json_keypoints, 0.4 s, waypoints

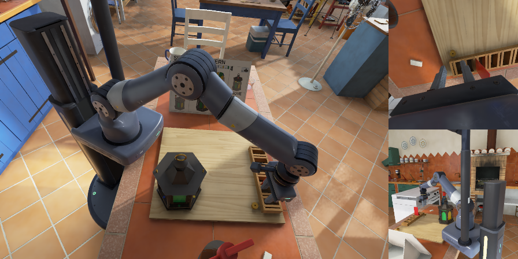R 672 8 148, -1 1 -100, -50 87 1, 36. Base. Camera 521 -353 748, -24 61 -75, 89 45 8
{"arm": {"points": [673.3, 6.3, 267.9, 686.1, -16.7, 147.5, 658.4, 31.8, 148.3]}, "base": [0.0, 0.0, 0.000]}

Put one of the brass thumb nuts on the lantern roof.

{"arm": {"points": [671.3, 6.4, 152.3, 684.9, -17.6, 32.2, 657.3, 30.9, 32.3]}}
